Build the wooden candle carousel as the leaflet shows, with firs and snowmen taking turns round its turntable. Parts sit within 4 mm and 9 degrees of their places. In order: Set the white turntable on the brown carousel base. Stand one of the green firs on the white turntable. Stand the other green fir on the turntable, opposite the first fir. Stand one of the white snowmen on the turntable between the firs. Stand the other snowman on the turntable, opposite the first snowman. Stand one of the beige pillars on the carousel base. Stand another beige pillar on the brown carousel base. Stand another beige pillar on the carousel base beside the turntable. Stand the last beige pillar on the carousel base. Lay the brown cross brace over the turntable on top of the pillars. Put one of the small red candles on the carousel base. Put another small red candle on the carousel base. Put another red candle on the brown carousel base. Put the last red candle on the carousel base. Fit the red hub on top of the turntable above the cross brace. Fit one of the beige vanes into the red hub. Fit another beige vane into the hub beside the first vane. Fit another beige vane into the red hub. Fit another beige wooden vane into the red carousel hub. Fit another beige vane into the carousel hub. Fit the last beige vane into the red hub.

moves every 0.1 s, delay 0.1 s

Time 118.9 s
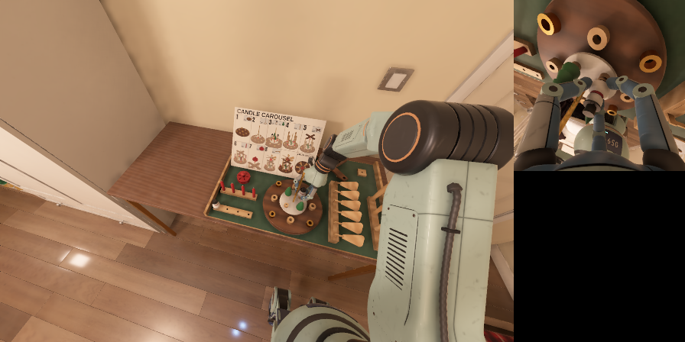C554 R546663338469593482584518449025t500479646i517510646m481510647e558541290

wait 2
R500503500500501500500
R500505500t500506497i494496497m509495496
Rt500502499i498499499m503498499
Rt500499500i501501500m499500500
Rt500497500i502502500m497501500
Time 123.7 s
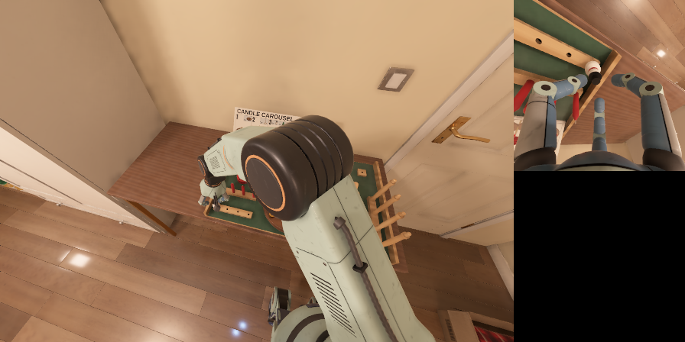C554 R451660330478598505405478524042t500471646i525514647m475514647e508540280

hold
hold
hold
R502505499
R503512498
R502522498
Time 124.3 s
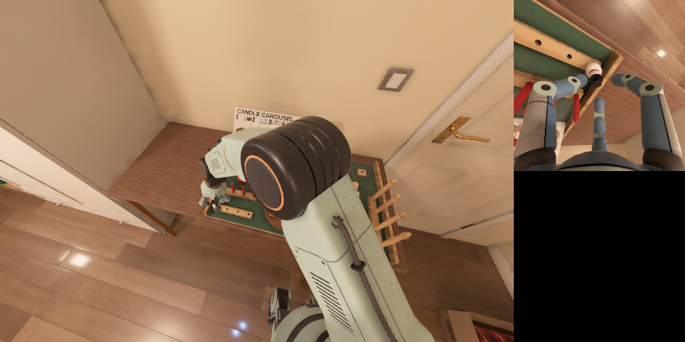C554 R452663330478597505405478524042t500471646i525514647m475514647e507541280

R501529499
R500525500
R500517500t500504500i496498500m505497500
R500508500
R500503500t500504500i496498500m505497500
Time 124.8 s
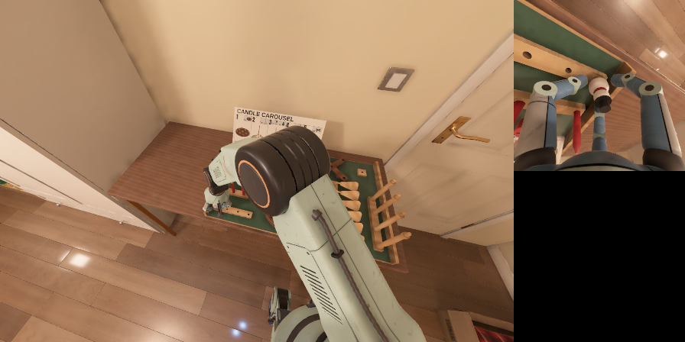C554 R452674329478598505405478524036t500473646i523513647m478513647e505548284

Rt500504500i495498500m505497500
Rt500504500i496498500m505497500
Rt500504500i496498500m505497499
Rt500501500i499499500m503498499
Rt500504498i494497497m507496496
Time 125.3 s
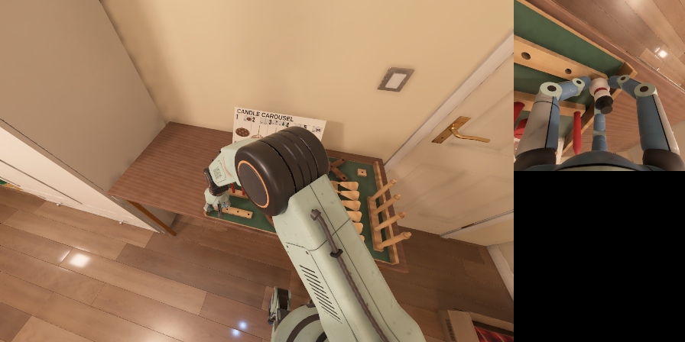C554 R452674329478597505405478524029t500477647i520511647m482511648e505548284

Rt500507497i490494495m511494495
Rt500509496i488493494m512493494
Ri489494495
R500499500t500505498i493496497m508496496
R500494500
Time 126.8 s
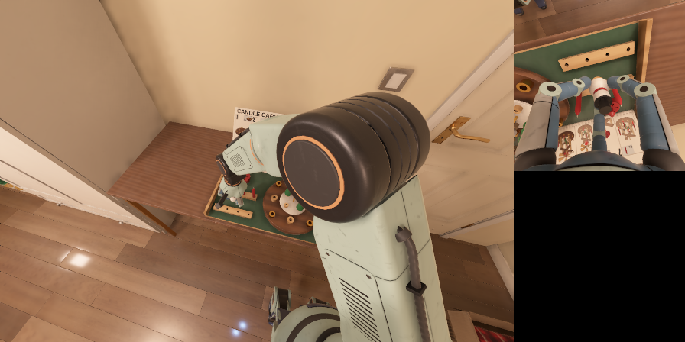C554 R478653328492599508457489590027t500478646i519511646m482510646e520529274

R541492499499534496500
R540491498500534497500
R541490498501534497500
R542490498502534497500
R543491498502534497500
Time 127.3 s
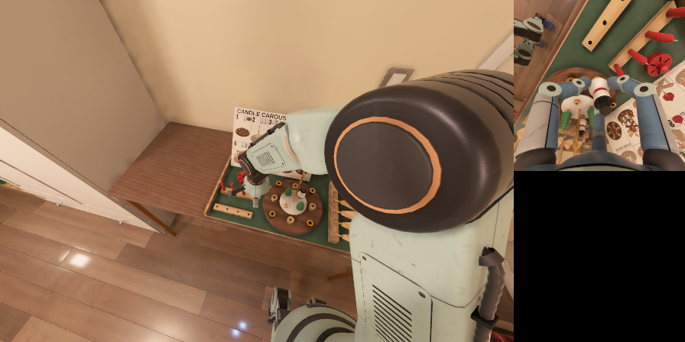C554 R501648327503599511520489597027t500478646i519511646m482510646e529522269

R541494498503533497500
R540498498504534498500
R537506499505534498500
R534513500505534498500
R526520500505528499500
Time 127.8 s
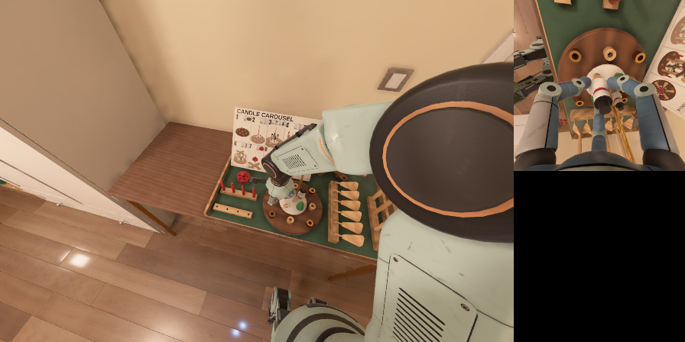C554 R523650326514598513573481565027t500478646i518511646m482510646e536520269

R517523500504520499500
R509521500502511499500
R503516500
R500508500501500500500t500505498i494496497m508496497
hold
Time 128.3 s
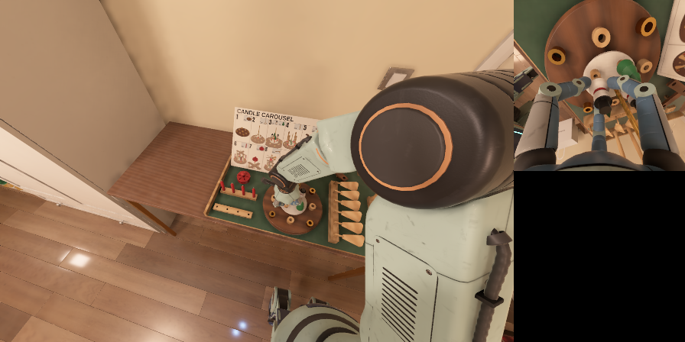C554 R528659326517598513584478549027t500478646i519511646m482510646e535525274

hold
Ri493496497
hold
hold
R501501500499500500500
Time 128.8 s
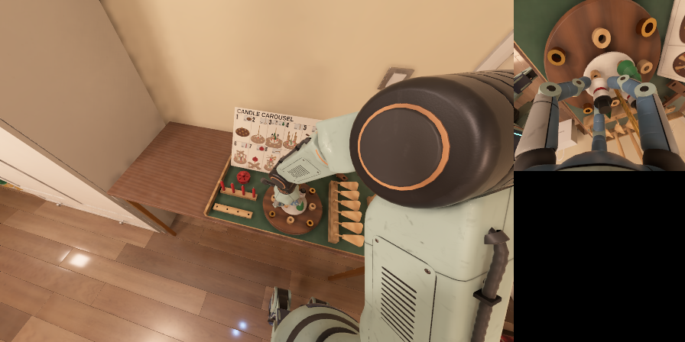C554 R528659326517598514584478550027t500477646i519511646m482510647e535525274

R501502500498500501500
R501502501498500502500
R501503501498500501500
R501504500
R501504500
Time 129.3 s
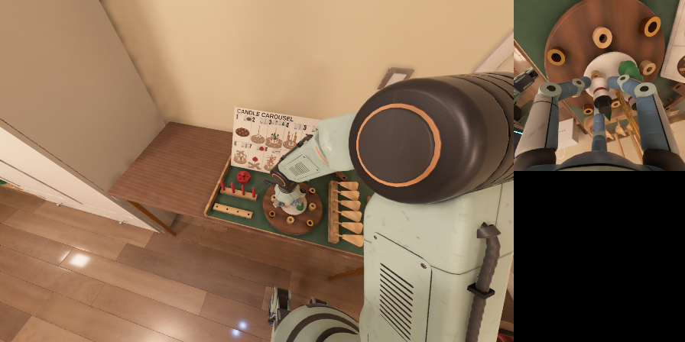C554 R528660326516598511584481550027t500477646i519511646m482510647e536526276

R500503499
R500503499
R500504500
R500504500
hold
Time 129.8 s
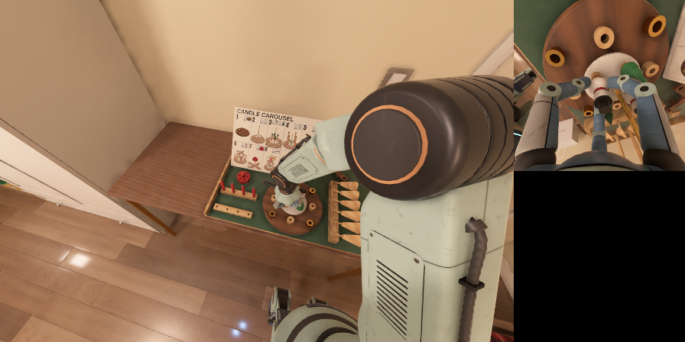C554 R528662326516598510584481550027t500477646i519511646m482510647e535527277

hold
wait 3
R500502501500501500500
R500504501t500504499i494497498m506497498
R500504500500501500500t500501499i498499499m502499499
Rt500499500i501501500m499501500
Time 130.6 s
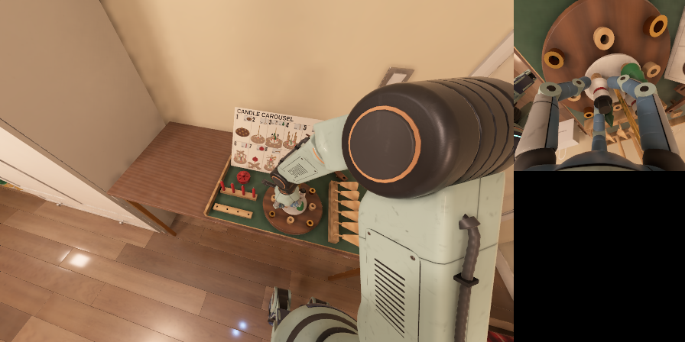C554 R528664326516598510585481549027t500477646i519511646m482510647e535528278

R500500500t500497500i503502500m497502500
Rt500495500i504502500m496502500
hold
Rt500498500m495503500
Ri502501500
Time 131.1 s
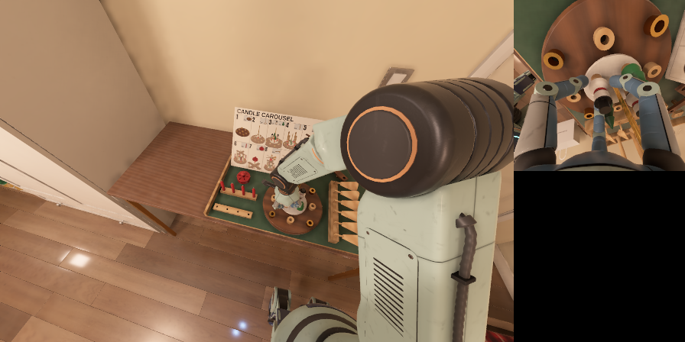C554 R528664326516598510585481549037t500472646i523513646m478512647e535528278

hold
Ri501501500
Rt500499501
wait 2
R500493500
R500485500
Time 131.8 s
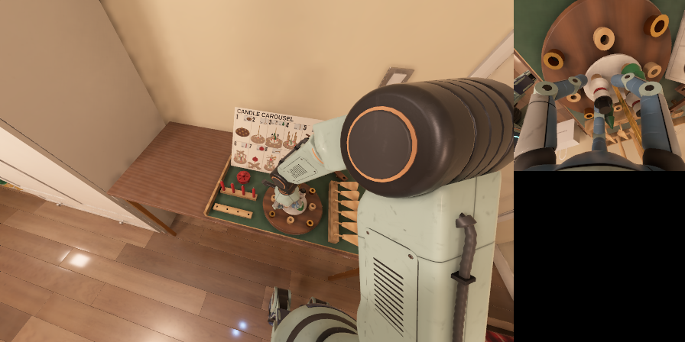C554 R528664326516598510585481549041t500471647i525514646m475514647e535528278

R500476500
R500470498500499500500t500501499m501500499
R503468489499495500500t500505499i496498499m506497498
R509471479497491501500t500503500i498499500m502499500
R521474471495486502500t500503499i497498499m503498499
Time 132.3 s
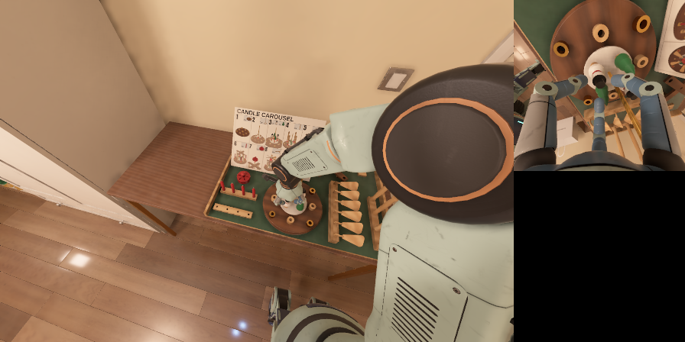C554 R529649323515598510582482554037t500474646i523513646m478513646e540518265

R533475466494484503500t500499501i501501501m499501501
R547481472494489505500t500499500i500500501
R557486483494495507500m499500501
R562489491495498506500
R562490494497498503500
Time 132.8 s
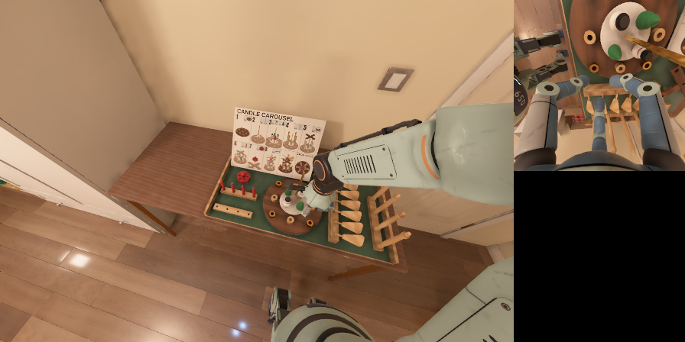C554 R552638310504600504572495570036t500474646i523513647m477513647e551510250

R563491494
R563491495499500500500
R564491495498500500500
R564491495
R563492495499499499500
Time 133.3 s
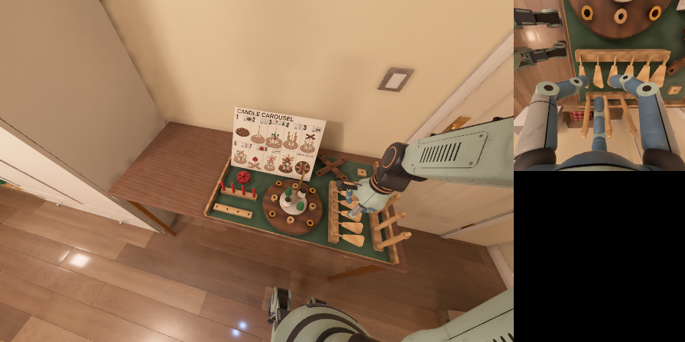C554 R585633306500600501570499571036t500474646i522513647m477513647e560510249

R563492494
R560493494499500499500
R554496495
R541500497
R526504498
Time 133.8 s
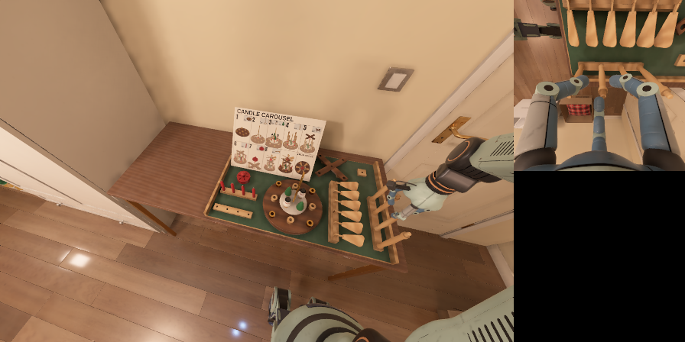C554 R616629303500600501570500572036t500474646i522513647m477513647e571514252

R512509499
R504513500
R501509500500500500500
hold
hold
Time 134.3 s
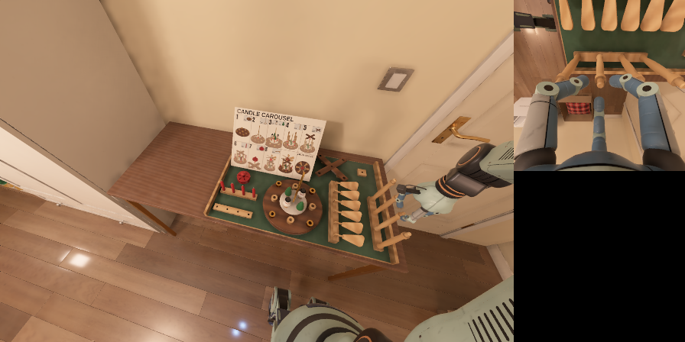C554 R621634303500600500570500572036t500474646i522513647m477513647e574516254

hold
hold
R500506501
R500514502
R500525501
R500533500
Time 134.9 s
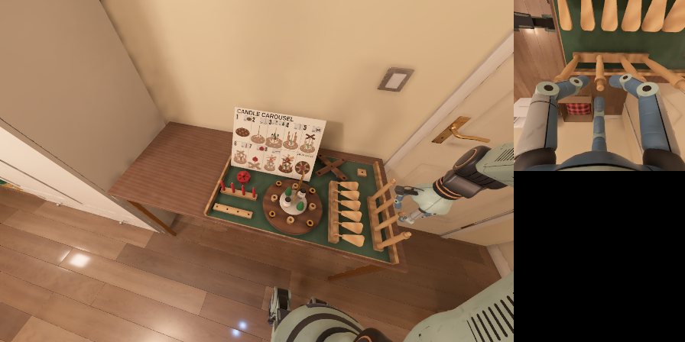C554 R621638304500600500570500572036t500474646i522513647m477513647e576518257

R501539500
R501538501
R500532500
R499524500
R499516500
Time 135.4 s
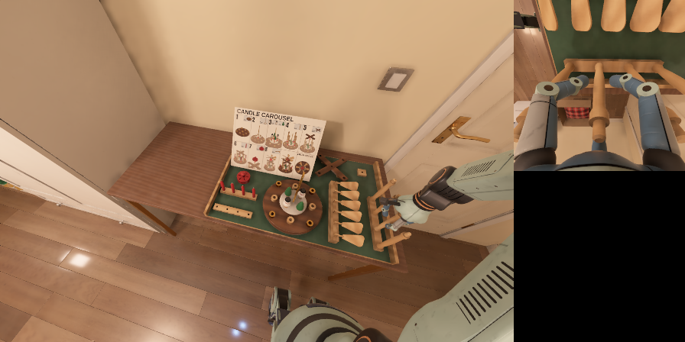C554 R621656303500600500570500572036t500474646i522513647m477513647e583525264

R500509500t500505500i495497500m505498500
R500504500
Ri495497500m505497500
Rt500505500i495497499m505497499
Rt500505500i495497500m505497500
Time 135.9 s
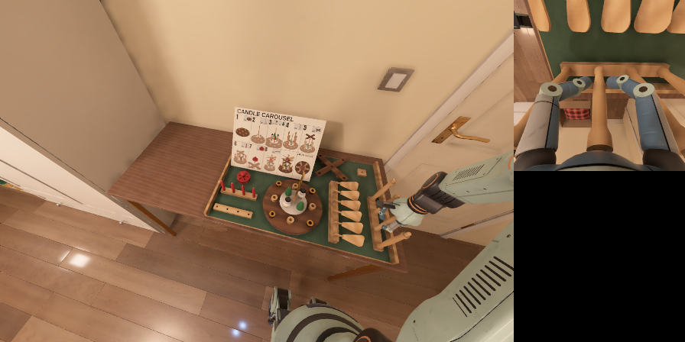C554 R621660304500600500570500572026t500479646i518510647m482510647e585527267

Ri495497500m505497500
Rt500505500i496498500m504498500
Rt500505500m501500500
Rt500501500m502499499
Rt500503498i493496497m507496497
Rt500506496i489493494m512493494
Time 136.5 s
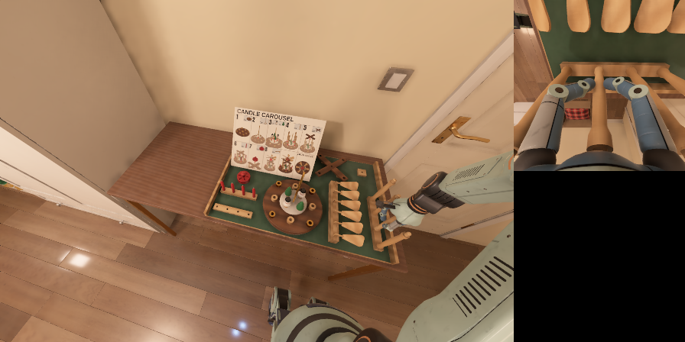C554 R621660304500600500570500572015t500484647i513508647m486508647e585527266

Rt500509495i486492492m514492492
R500503499499500500500
hold
hold
R500497499
R499489500
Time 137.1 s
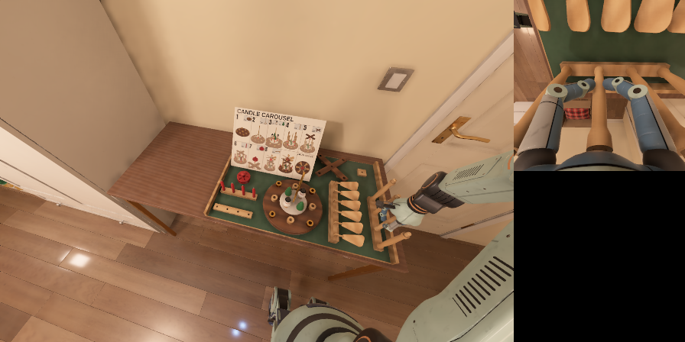C554 R621660304500600500570500572014t500485646i513507647m487508647e585527267

R496480501
R489474502500499500500
R476470504500498500500
R463469507500497500500
R453472507500497500500
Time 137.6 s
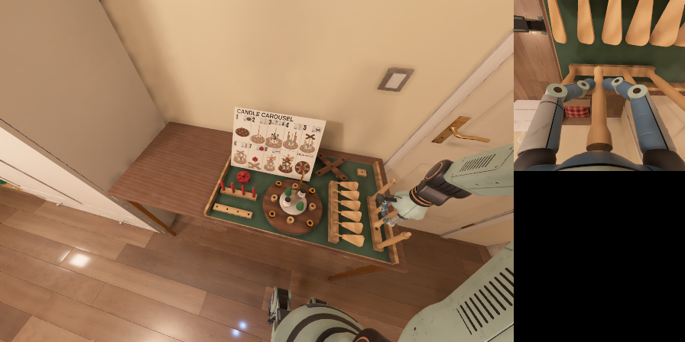C554 R613647305501600500568499573014t500485646i512506647m487508646e577521261

R447476507500497500500
R444484507500497501500
R441490507500497501500t500509496i487494493m512492493
R440493506500496501500
R439494505500494501500
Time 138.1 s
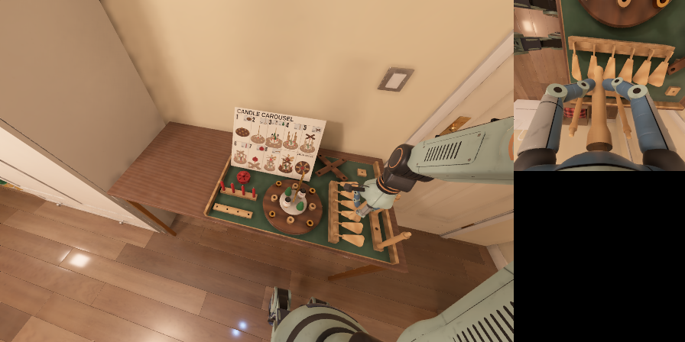C554 R580637309502600500563499578013t500485646i512507646m487507646e559511252

R440494505500495501500
R440492506500496501500
R441492507500497501500
R440492508
R440494511
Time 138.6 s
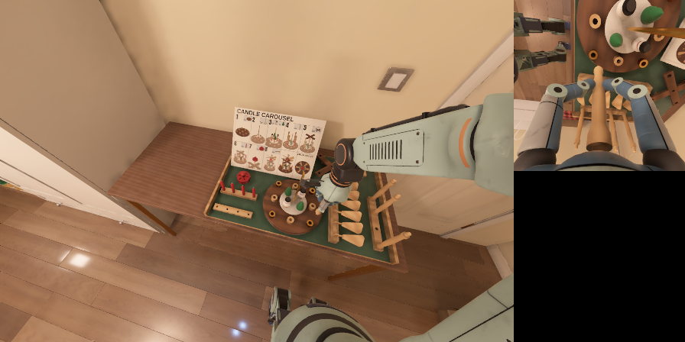C554 R548633312502600500557498582013t500485646i512507646m487507646e550510249

R441497516500501501500
R446503524500503501500
R451509531500505502500
R462517539500508502500
R474524542500509501500
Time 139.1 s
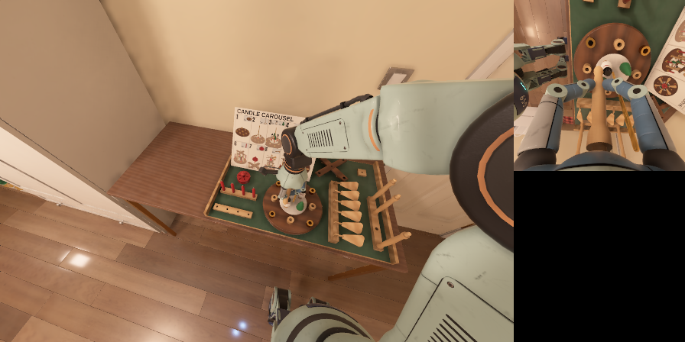C554 R522634324502600500562499579013t500485646i512507646m487507646e542514259

R486526535501507501500
R494524524501505501500
R498520512
R500516504
R500509501
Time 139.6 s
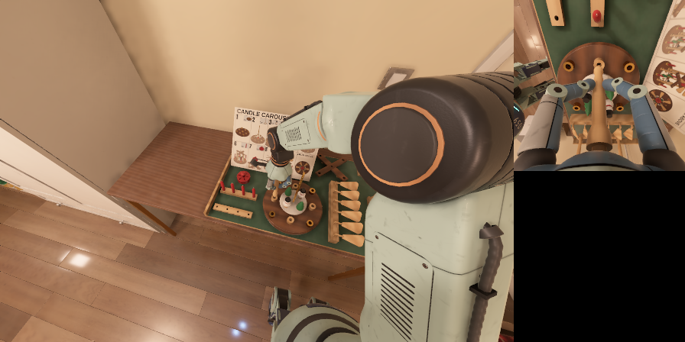C554 R516646337501600500569499572013t500485646i512507646m487507646e536525275

hold
hold
R501500500
Ri488494494m511492494
hold
hold
